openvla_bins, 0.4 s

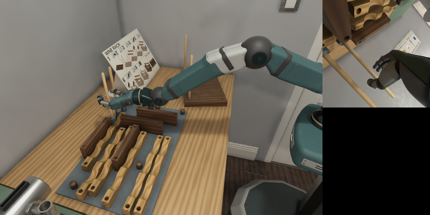R -227 -54 861, -70 -41 58, -70 55 -45, 36, tips 15 22 124, 21 72 125, 4 72 125. Base. Camera 1403, -3 -80 -60

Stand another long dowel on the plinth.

128 128 128 128 128 128 63 128 129 128 128 124 128 128 124 128 128 128 128
